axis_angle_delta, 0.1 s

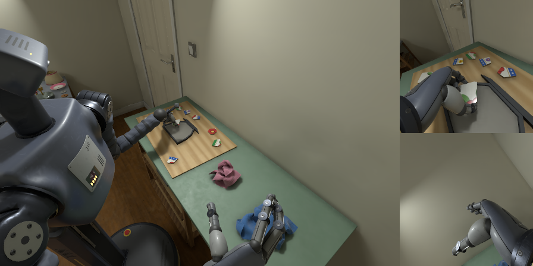R 498 -191 1255, 23 97 -5, 89 -19 41, 96, tips 15 -12 123, 21 106 124, 4 106 125, -13 107 122, -28 104 102. L 294 631 840, 40 20 -89, 32 -94 -7, 37, tips 16 -10 124, 15 -80 125, 6 -44 67, -10 -41 60, -21 -40 54. Camera 425 -370 1594, 2 76 -65, 100 -5 -3

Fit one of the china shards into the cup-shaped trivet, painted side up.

right position: 0.0 0.0 0.0; rotation: 0.34 0.28 -0.90 0.1
left position: 0.1 0.0 0.0; rotation: 0.29 0.55 -0.78 0.1; gripper: 2.2; thumb: 0.1 -0.5 -0.1; index: 0.1 0.5 0.0; middle: 0.0 0.0 0.0; ring: -0.1 -0.1 -0.1; little: 0.0 0.1 0.1
